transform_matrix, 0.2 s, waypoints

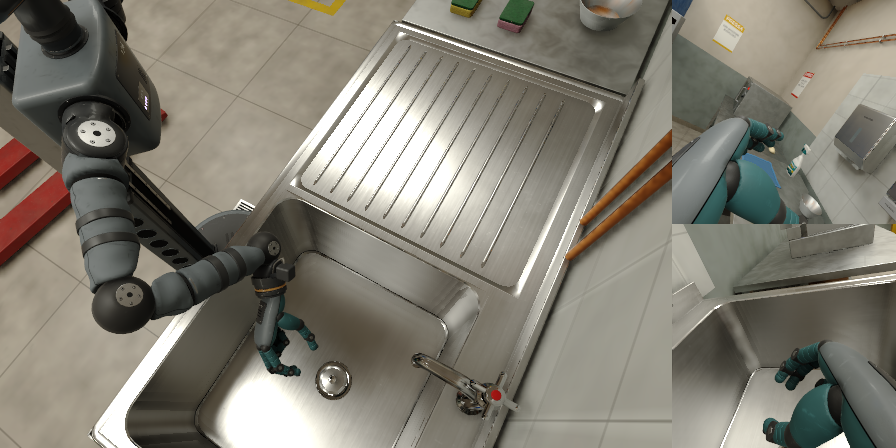R 292 -543 278, 46 -59 -66, -78 -62 1, 40, tips 15 19 124, 24 74 125, 6 74 125, -10 40 66, -21 39 59. L 432 241 699, 88 -44 -16, -47 -84 -28, 96, tips 15 12 123, 21 -106 124, 4 -106 125, -13 -107 122, -28 -104 102. Camera 403 -682 1107, 2 43 -90, 97 -24 -9
right matrix: 0.417 -0.781 0.464 0.292 -0.510 -0.624 -0.592 -0.543 0.752 0.010 -0.659 0.278; gripper: 0.040; thumb: 0.015 0.019 0.124; index: 0.024 0.074 0.125; middle: 0.006 0.074 0.125; ring: -0.010 0.040 0.066; little: -0.021 0.039 0.059
left matrix: 0.015 -0.466 0.885 0.432 -0.320 -0.840 -0.437 0.241 0.947 -0.277 -0.162 0.699; gripper: 0.096; thumb: 0.015 0.012 0.123; index: 0.021 -0.106 0.124; middle: 0.004 -0.106 0.125; ring: -0.013 -0.107 0.122; little: -0.028 -0.104 0.102

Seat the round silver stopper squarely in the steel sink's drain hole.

right matrix: 0.373 -0.808 0.456 0.290 -0.502 -0.589 -0.633 -0.541 0.780 0.007 -0.625 0.306; ring: -0.009 0.039 0.066; little: -0.022 0.039 0.060
left matrix: 0.015 -0.466 0.884 0.432 -0.320 -0.840 -0.438 0.241 0.947 -0.276 -0.162 0.699
